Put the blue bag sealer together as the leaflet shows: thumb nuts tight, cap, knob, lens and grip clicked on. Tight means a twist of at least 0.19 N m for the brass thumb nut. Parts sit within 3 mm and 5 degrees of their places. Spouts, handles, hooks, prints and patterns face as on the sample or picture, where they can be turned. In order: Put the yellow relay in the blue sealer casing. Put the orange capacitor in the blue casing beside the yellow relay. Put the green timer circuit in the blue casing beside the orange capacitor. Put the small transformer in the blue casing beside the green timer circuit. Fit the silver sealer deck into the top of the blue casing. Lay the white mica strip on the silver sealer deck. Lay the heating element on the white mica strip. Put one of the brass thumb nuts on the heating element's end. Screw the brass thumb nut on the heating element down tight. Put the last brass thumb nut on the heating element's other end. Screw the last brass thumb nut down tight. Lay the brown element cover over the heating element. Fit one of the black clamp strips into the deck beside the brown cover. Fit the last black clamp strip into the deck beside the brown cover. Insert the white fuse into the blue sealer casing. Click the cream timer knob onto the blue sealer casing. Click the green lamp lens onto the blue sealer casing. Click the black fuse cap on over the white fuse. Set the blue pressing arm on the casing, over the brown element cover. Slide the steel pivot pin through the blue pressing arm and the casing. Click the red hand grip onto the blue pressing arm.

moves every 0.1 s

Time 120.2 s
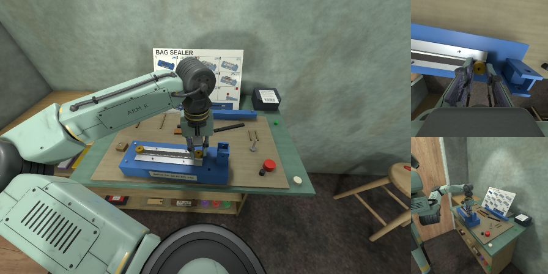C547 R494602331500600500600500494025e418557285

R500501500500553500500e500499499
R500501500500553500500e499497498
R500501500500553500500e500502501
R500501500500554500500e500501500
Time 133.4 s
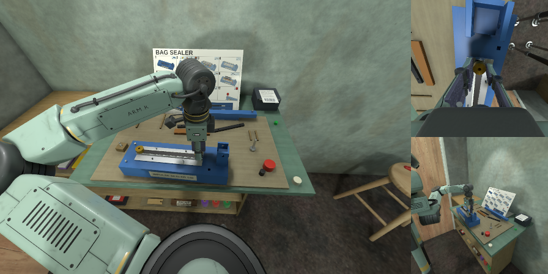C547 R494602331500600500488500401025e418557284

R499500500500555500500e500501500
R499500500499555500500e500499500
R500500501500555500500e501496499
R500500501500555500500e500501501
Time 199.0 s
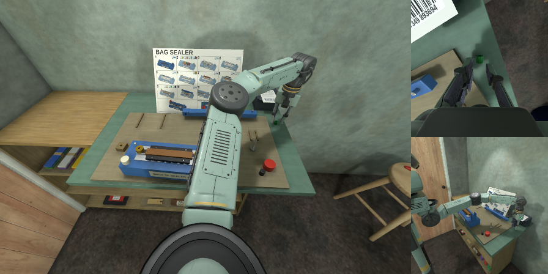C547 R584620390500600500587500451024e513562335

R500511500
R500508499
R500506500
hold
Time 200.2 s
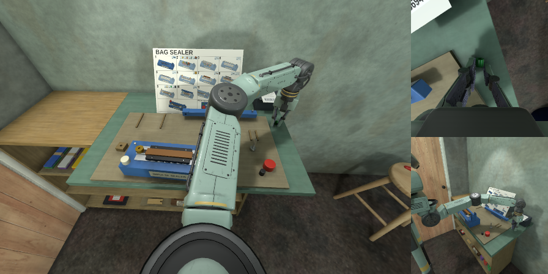C547 R584624390500600500588500452016e512563336

hold
hold
R499492500500501501500
R496484499501504503500
R489483498503512508500
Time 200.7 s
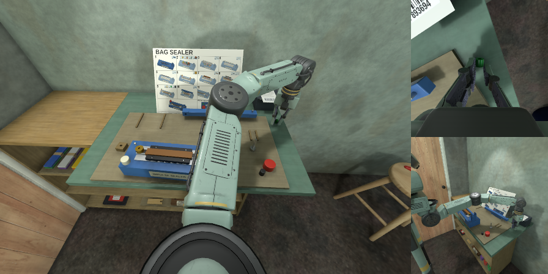C547 R584621390498600501586502450016e513561335

R482486497505519513500
R478488495505524517500e498482496
R475488495504527520500e498479494
R474489495502528522500
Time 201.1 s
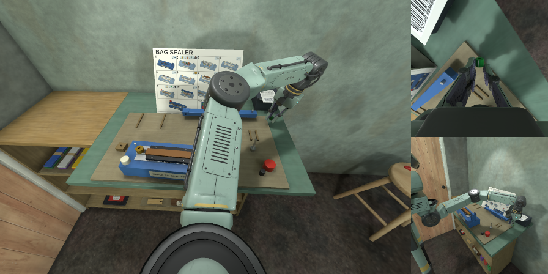C547 R575616389477597513561524425016e511553334

R474490495501527523500
R474490495499525524500
R474490495497524524500e502486495
R475492495495524526500e504488495
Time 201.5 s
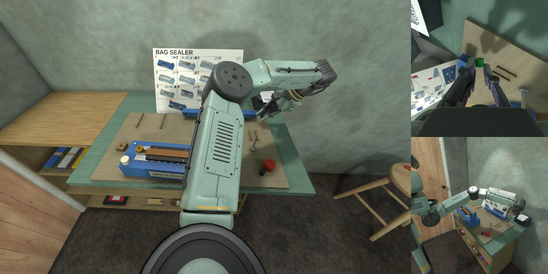C547 R563611387453584526517538409016e511547332

R475496494494523527500e504491496
R475501495492521527500e504495497
R475505495491519527500e505498498
R475509495490517528500e506503500
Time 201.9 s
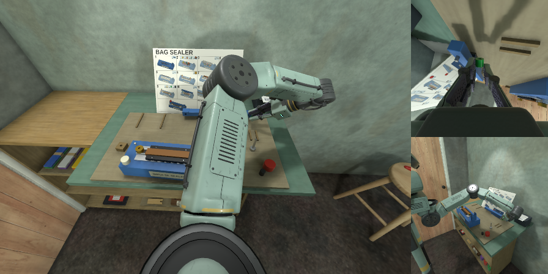C547 R552611385433564538472526407016e512544330

R477512495490515526500e507505501
R483514496492510520500
R489513497494507514500
R493512498496504508500
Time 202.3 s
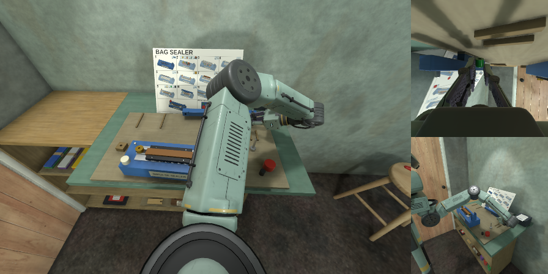C547 R544616383423546544452503412016e515547331

R497509500499501504500
R500505500500500501500
hold
hold
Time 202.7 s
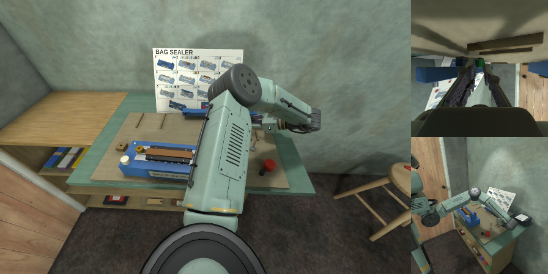C547 R543619383422544544451500413016e516549331

hold
hold
R500501500
hold
R500502500
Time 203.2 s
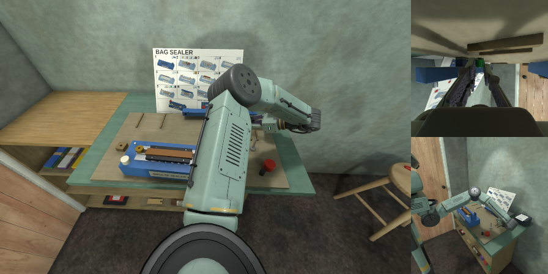C547 R543619383422544544451500413016e516549331

R500502500
R500502500
R500502500
hold
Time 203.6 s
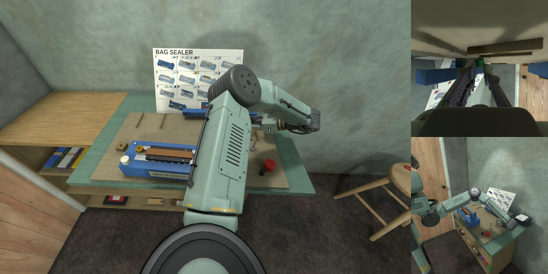C547 R543620383422544544451500413016e516550332

hold
hold
R500500500500500500510
hold
hold
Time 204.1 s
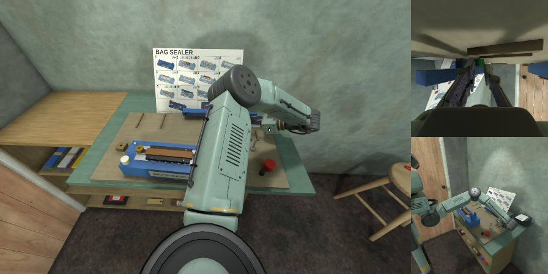C547 R543620383422544544451500413020e516550332

hold
hold
hold
R500495500
R500486500
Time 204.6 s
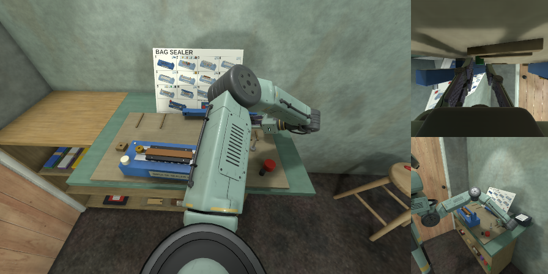C547 R543619383422544544451500413026e516549332

R500480500499499496500e494485496
R500481500498499491500e486481495
R499488500496497484504e476483497
R498496500494495477500e465487498
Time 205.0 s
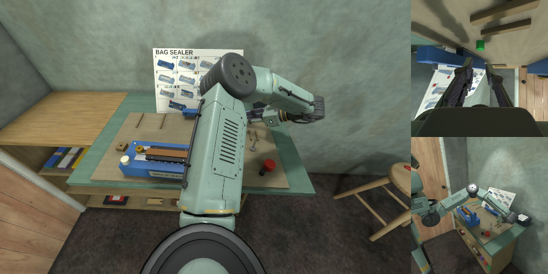C547 R543613383427555541453503412026e509543330

R498499501492494472500e458490498
R499500501491493470500e451502501
R500500501491492470500e451514504
R499501501489491470500
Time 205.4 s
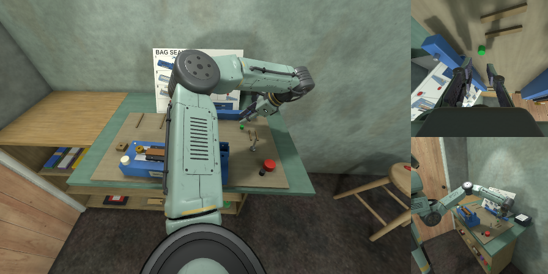C547 R543612383455585525465509407030e490543331

R498501500489492472500
R499501500489492473500
R500502500489492477500
R500506501491494483500e478516498
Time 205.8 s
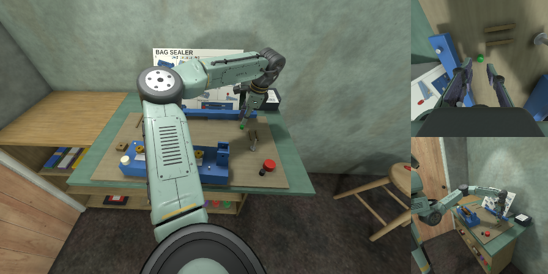C547 R543612383490599506480504402030e473551331

R500508500495496489500
R500509500497498494500
R500507500
hold
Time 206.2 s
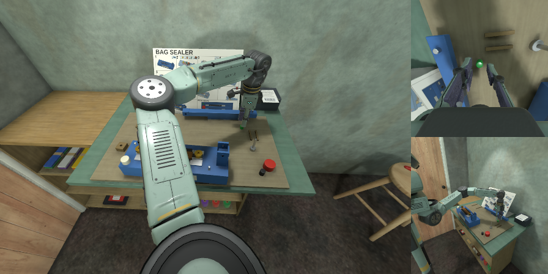C547 R543615383500600500484500401030e469555330

hold
hold
R499505500
R499510500
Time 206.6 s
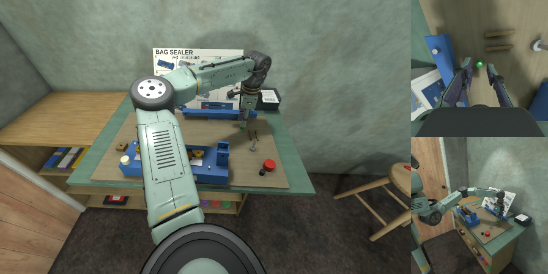C547 R543616384500600500484500401030e469555331

R499512500
R500511500
R500509500
R500506500
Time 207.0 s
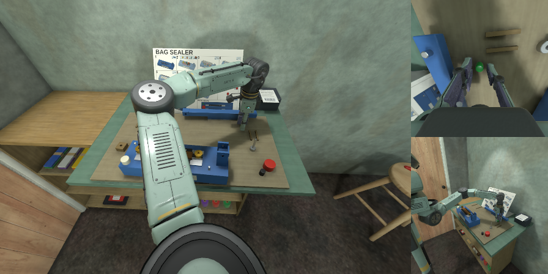C547 R542621383500600500484500401030e469558331

hold
hold
R500500500500500500477
hold
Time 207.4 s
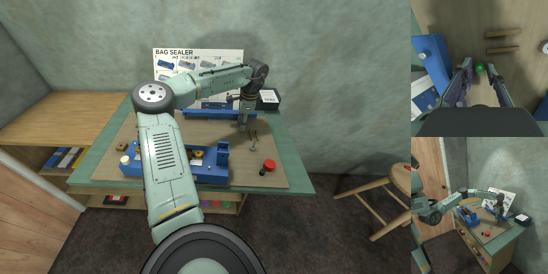C547 R542622383500600500484500401029e468558331

hold
hold
hold
hold
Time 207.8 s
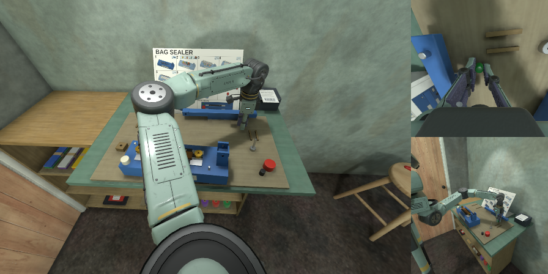C547 R542622383500600500484500401015e468558331

hold
hold
hold
hold
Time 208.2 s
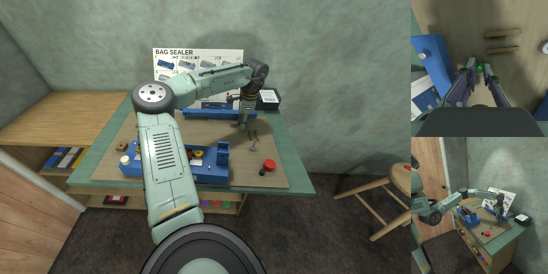C547 R542622383500600500484500401015e469558331

R498491499
R493483497e494489495
R477482492e480486488
R461486487500499500500e466488481
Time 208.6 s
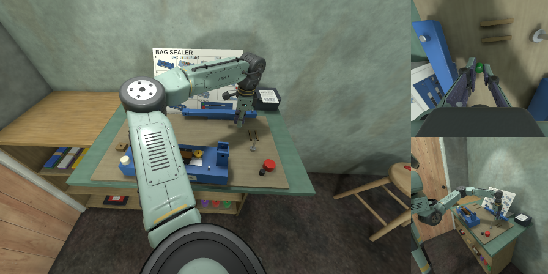C547 R535616381500600501484501401015e464555329

R449489482e456490474
R442490479e452493469
R440490479e453495465
R440491479499499500500e457496463
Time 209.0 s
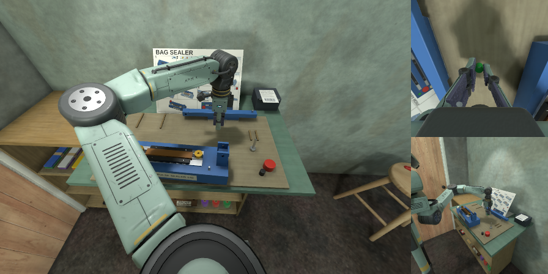C547 R511611373501600501485501401015e444551316

R441491479e461496461
R441491479499499501500e465496459
R440490479e467499457
R440491479e470501456
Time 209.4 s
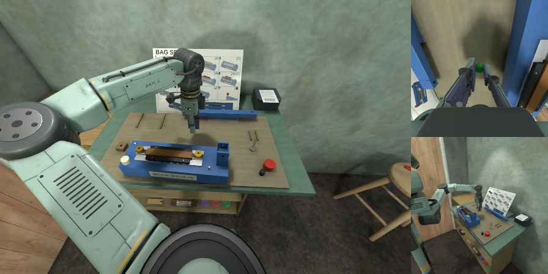C547 R485607364500600501486501401015e428550298

R439491478e473502455
R441491479499499500500e478501456
R442491480e482501458
R442491480e485502459
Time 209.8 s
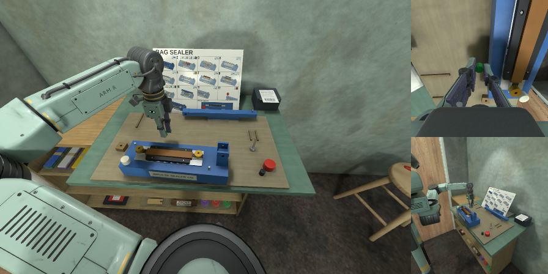C547 R458603355500600500487500401015e417551278

R443491480e488502462
R448493481500499501500e491503466
R459498485e494504475
R471504490e496505483
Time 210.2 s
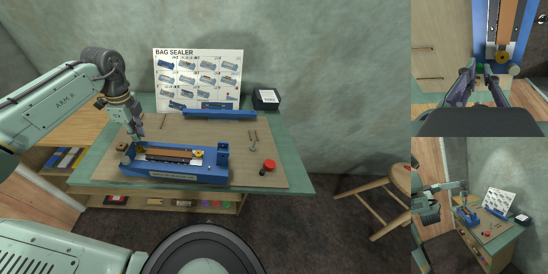C547 R438601348500600501488501401015e412553263

R484507495
R494508498
R499505500
hold
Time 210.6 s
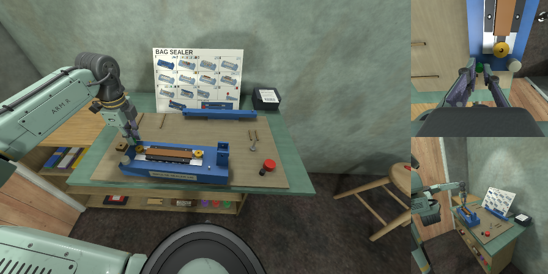C547 R435603347500600500488500401015e411554261

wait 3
R500501500
R500502500
R500504500
R500505500
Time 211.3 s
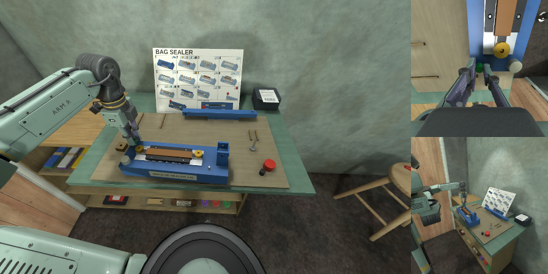C547 R435604348500600500488500401015e411555261

R500505500
R500505500
R500505500
R500504500
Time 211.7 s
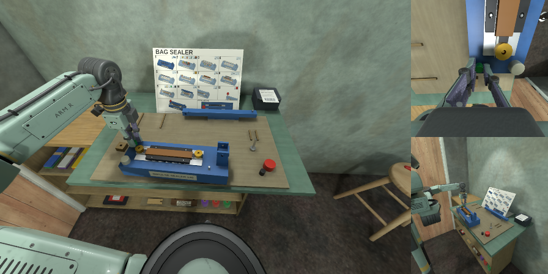C547 R435606348500600500488500401015e411556261

R500505500
R500507500
R500508500
R500510500
R500512500
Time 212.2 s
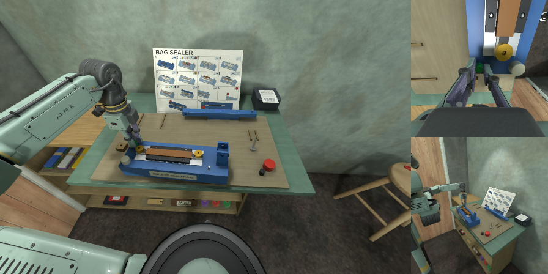C547 R435607348499600501488501401015e411557261

R500513500
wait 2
R500510500e500500500
R500506500
R500502500
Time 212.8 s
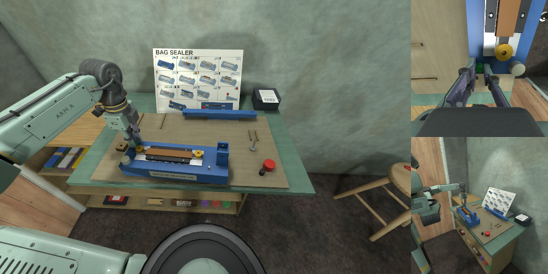C547 R435607348500600501488501401015e411556261

R500499500
hold
hold
R500498500500500500510
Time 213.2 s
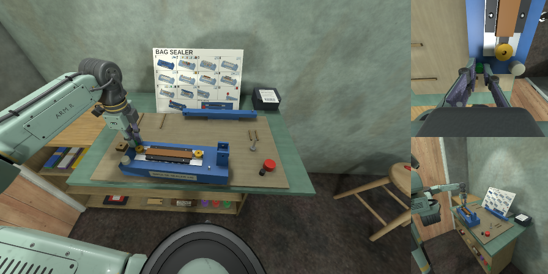C547 R435607348500600500488500401015e411556261

R500498500500500500509
R500499500
hold
R501495500
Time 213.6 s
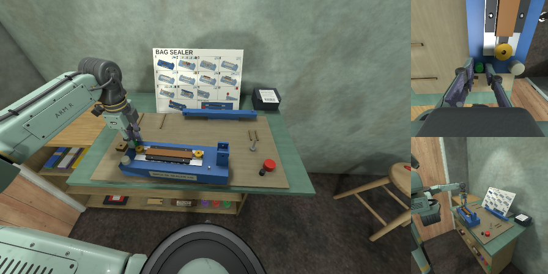C547 R435606348500600500488500401024e411556261

R502485500500499500500
R511478498500496500508e504486501
R527477495500492500500e506481502
R543480492500487500500e508479504
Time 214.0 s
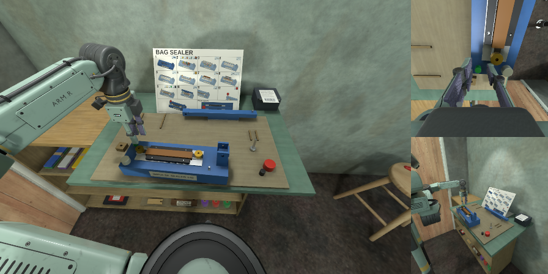C547 R444597346500600501497501400032e413550261

R556484489500483499500e509478507
R561488488499481499500e509482513
R564489489500481500500e508491521
R565490489500481500500e509493526
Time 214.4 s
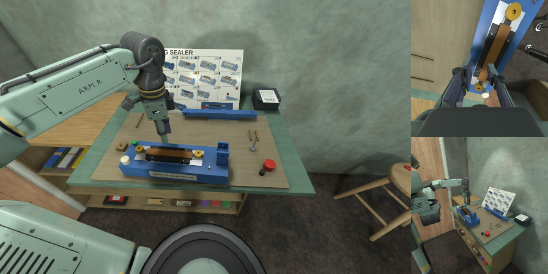C547 R470591340499600501524501403032e417543267

R564490488500480499500e511494531
R564489488499480499500e512497536
R564489488499480499500e517500543
R564490489500481499500e521500546
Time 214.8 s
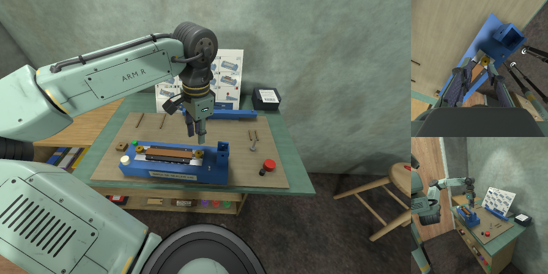C547 R498587335499600500552501414032e423540282

R565490488500481499500e527496547
R563495489500480499500e532496546
R563503489500480499500e536501548
R559516490500482499500e536510548
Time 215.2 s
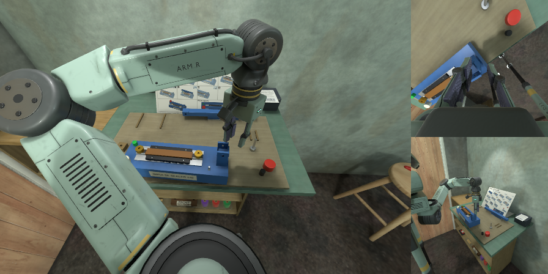C547 R525586329499600500574501433032e437539303

R554531490500484499500e535519546
R548542491500485499500e535517538
R543547493500487499500e532524535
R533543495500490499500e526525528
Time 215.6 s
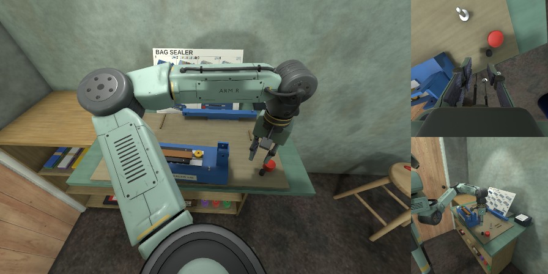C547 R545604325499600500586501449032e453546320

R523537496500493499500
R514527498501495499500
R506516499
R502509500
